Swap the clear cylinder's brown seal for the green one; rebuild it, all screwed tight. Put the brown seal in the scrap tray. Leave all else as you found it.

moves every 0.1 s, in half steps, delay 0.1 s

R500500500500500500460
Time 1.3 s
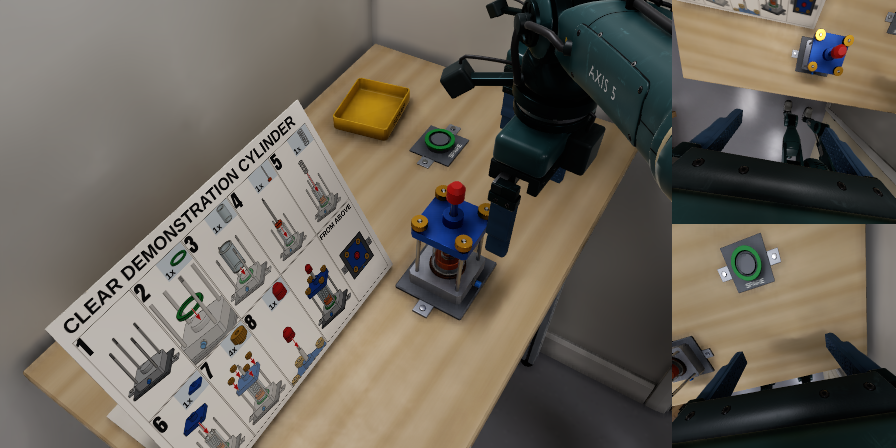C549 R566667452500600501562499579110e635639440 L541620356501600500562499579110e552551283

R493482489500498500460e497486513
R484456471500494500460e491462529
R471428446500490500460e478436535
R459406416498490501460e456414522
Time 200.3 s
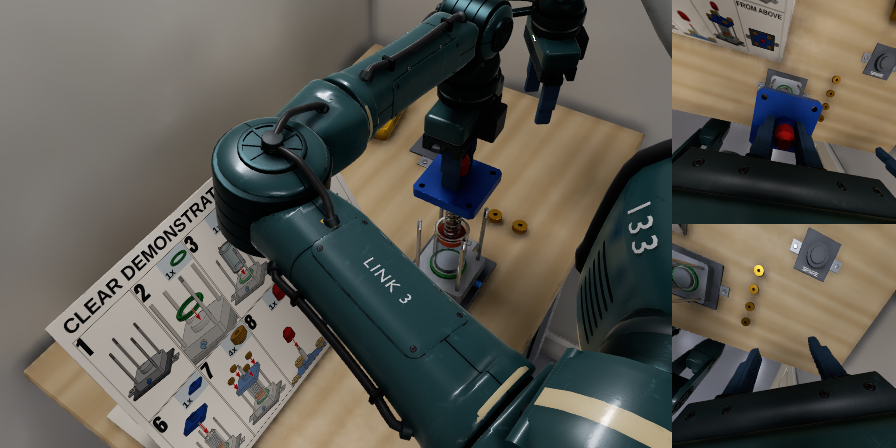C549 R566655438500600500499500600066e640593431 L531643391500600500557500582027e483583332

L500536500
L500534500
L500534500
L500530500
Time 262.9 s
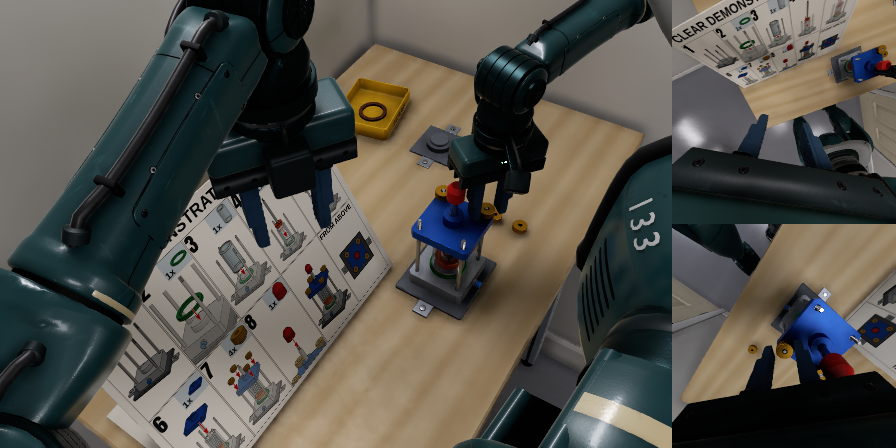C549 R542663393500600500408500462028e602601438 L485602338499600500594500533044e458568270

R500500500500386500500
R500500500500386500500
R499500498500384500500
R500500500502384499500e499486502
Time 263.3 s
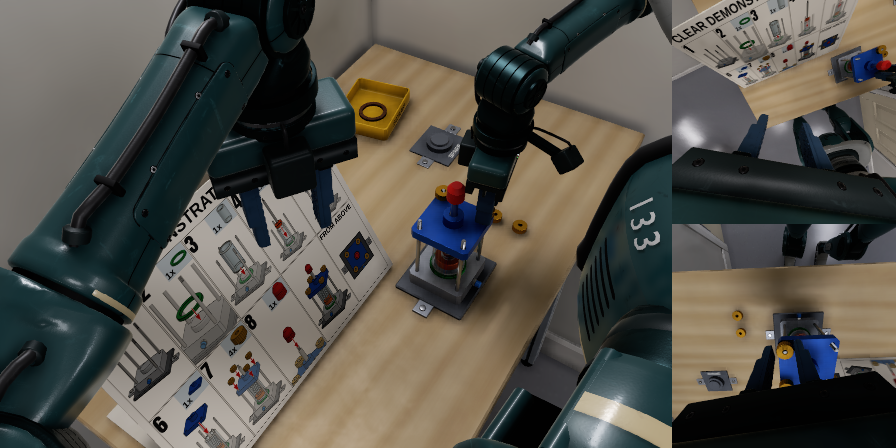C549 R542663393500600500470500405028e601599438 L485602338499600500594500533044e458568270

R500500500502392499500
R500500500500434500500
R500500500
R500500500500498500500
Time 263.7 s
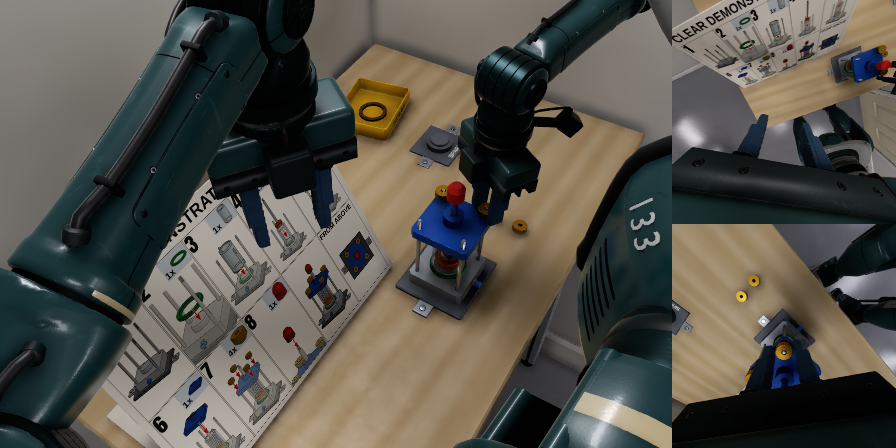C549 R542663393500600500541500409028e601597438 L485602338499600500594500533044e458568270

hold
R500500500500500500472
R500500500500504500500
R500500500500514500500
R500500500500550500500
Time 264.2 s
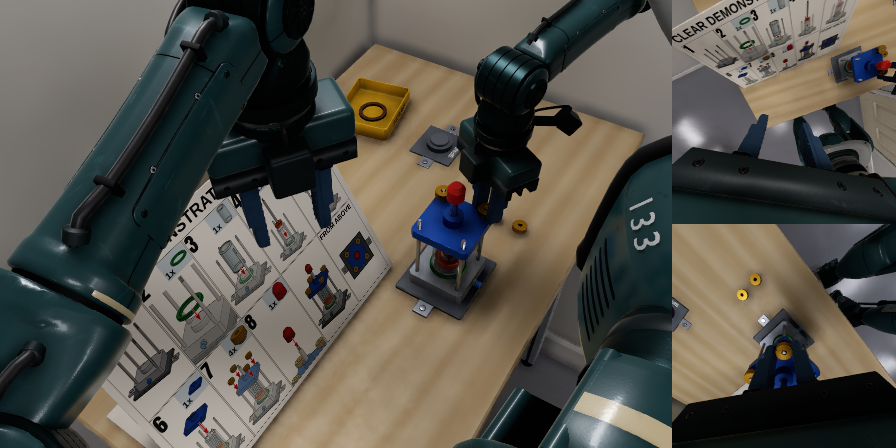C549 R542663393500600500540500408022e601597438 L485602338499600500594500533044e458568270

R500500500500588500500
R500500500498608501500
R501500502498614501500e504506499
R501500502500614500500
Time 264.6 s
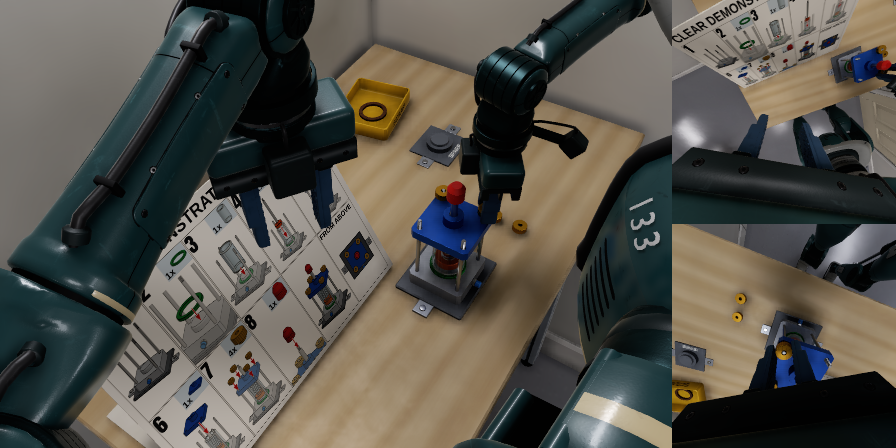C549 R542663393500600500485500401022e601599438 L485602338499600500594500533044e458568270

R501500502500614500500
R501500502500616500500
R501500502499616502500
R501500502499616502500e506502500
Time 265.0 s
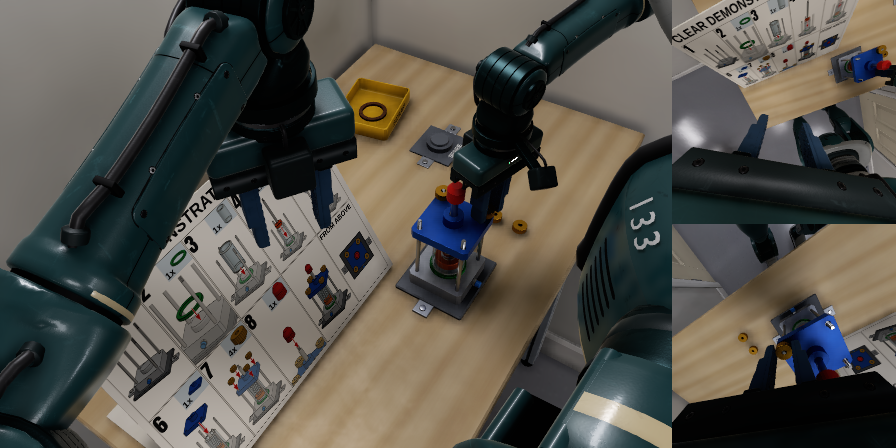C549 R542663393501600500414501448022e601601438 L485602338499600500594500533044e458568270

R501500504500614500500
R501500504500614500500
R501500504500616500500
R501500504500616500500
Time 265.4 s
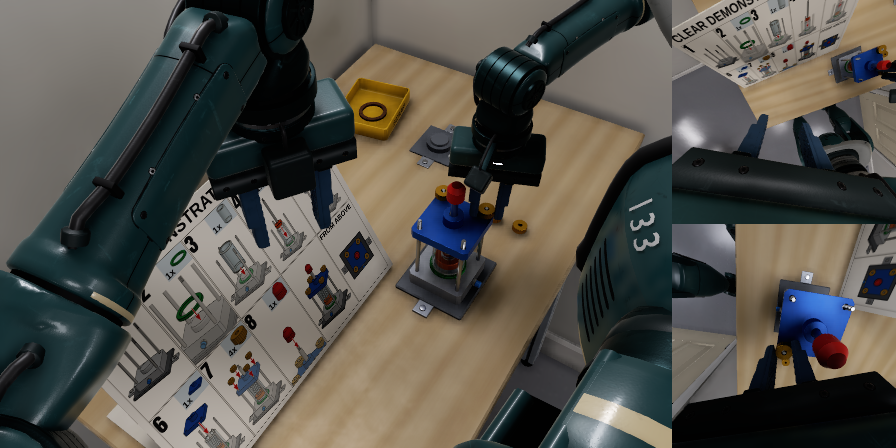C549 R542663393500600500406500533022e602603438 L485602338499600500594500533044e458568270

R503500503500616500500
R503500503500616500500
R502500501500616500500e502504499
R502500501500614500500
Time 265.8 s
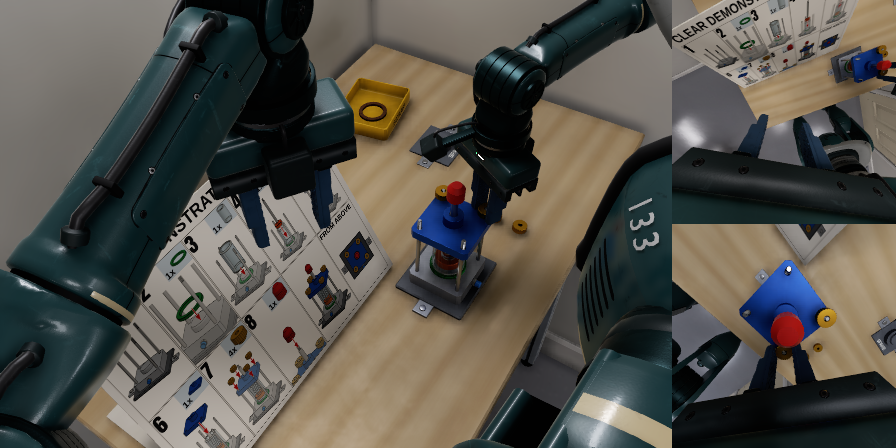C549 R541663393500600500466500594022e602606437 L485602338499600500594500533044e458568270

R502500501498614501500
R502500501498616501500
R502500501500616500500
R502500501500614500500
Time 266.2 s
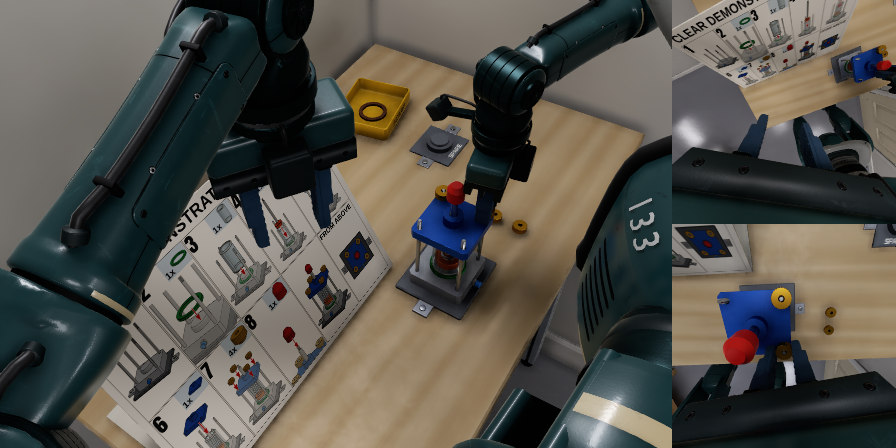C549 R541663393500600500560500580022e603609437 L485602338499600500594500533044e458568270

R502500501498614501500e506506498
R502500501499616502500
R502500499501616502500
R502500499500616500500
